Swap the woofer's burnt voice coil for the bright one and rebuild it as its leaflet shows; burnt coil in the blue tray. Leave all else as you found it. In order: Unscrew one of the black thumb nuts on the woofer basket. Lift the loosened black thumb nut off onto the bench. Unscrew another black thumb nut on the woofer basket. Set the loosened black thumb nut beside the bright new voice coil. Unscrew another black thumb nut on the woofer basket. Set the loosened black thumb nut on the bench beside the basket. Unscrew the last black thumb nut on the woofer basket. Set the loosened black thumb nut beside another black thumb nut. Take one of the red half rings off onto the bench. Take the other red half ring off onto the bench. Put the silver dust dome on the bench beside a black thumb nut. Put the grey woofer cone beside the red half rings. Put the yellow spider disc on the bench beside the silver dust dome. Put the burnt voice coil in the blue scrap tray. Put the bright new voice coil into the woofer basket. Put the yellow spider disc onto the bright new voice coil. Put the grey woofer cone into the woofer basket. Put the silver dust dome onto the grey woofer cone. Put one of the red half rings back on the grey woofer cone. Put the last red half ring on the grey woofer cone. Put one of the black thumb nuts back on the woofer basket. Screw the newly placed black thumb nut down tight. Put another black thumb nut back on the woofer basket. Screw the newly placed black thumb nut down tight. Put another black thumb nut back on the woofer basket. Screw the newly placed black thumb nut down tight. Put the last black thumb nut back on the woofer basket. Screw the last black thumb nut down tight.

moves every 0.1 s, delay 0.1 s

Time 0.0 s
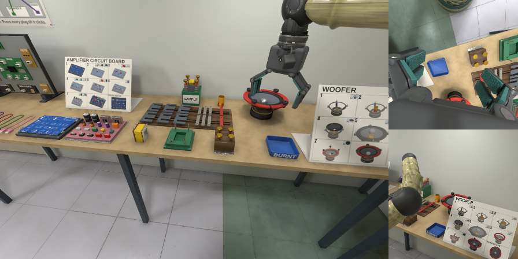C537 R559556361500600500423500564112e626504262 E540536

hold
E491502
E468508
E436517
E403526
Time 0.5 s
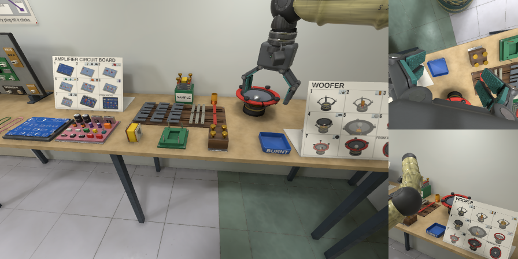C538 R548556365500600500418500558112e623503271 E536537

E378533
E364536
E363537
E376533
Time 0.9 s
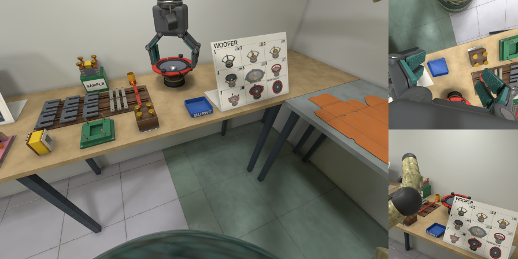C546 R472552372500600500400500509112e583500328 E506545

E401526
E436517
hold
hold
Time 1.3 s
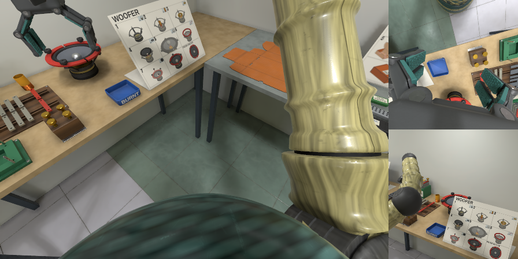C552 R415550350500600500405500469112e535497354 E482552

hold
hold
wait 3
R500499500
R500496500e500496500
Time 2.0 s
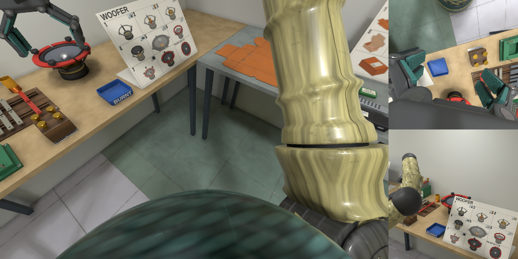C552 R412550348500600500406500466112e532497355 E481552

R500492500e500492500
R500489499e500489500
R500486499e500486500
R500483500e500482500
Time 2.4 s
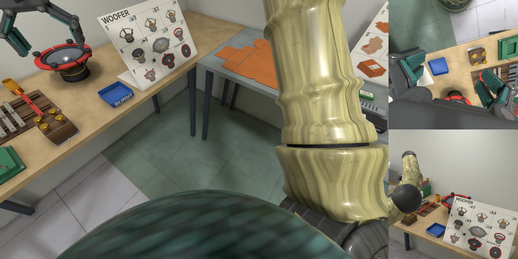C552 R412549348500600500406500466112e532498355 E481552

R500480500e500480500
R500477500e500479500
R500474500e499478499
R499475499e499478499
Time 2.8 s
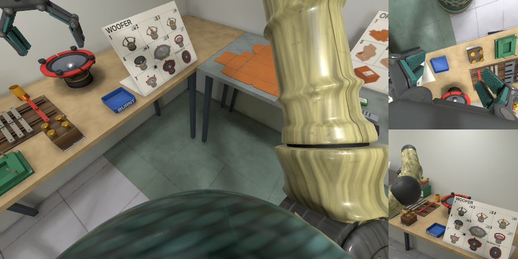C552 R412549348500600500406500466112e532498355 E481552

R499479499e499479500
R500480500e500479500
R500479500e500479500
R500479500e500479500
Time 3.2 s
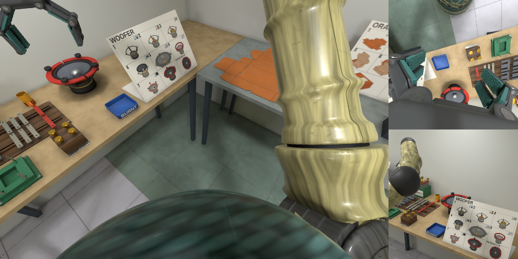C552 R412548348500600500406500466112e532497355 E481552

R500479499e500479500
R500479500e500479500
R500480500e500480500
R500481500e500481500
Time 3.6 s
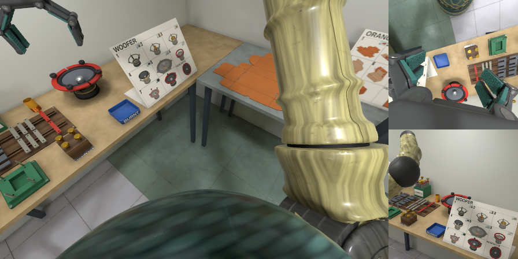C552 R412548348500600500406500466112e532498355 E481552

R500481500e500481500
R500481500e500480500
R500479499e500480500
R500479499e500480500
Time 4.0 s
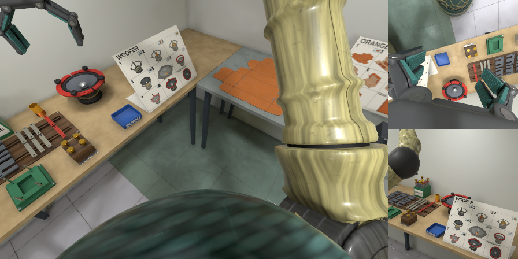C552 R412548348500600500406500466112e532496355 E481552

R500480500e500480500
R500481500e500480500
R499481500e500481500
R499481500e500481500
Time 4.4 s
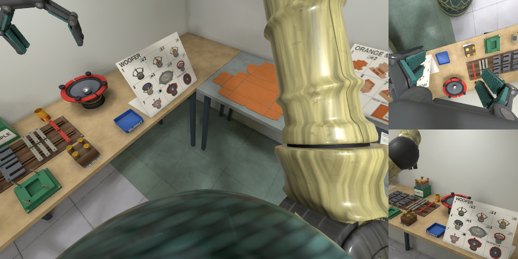C552 R412548348500600500406500466112e532498355 E481552

R500481499e500481500
R500481499e500481500
R500481500e500481500
R500480500e500480500
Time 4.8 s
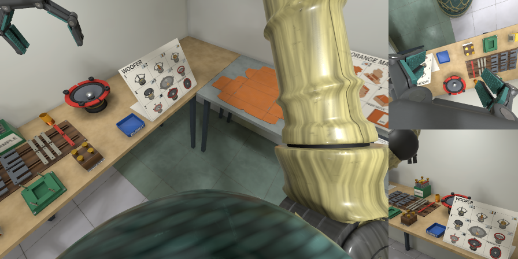C552 R412548348500600500406500466112e532497355 E481552

R500480500e500480500
R500480500e500480500
R500479500e500480500
R500479499e500480500
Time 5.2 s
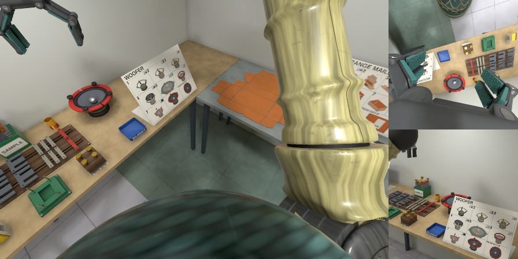C552 R412548348500600500406500466112e532498355 E481552

R500481499e500481500
R500481500e500481500
R500480500e500481500
R500482500e500481500
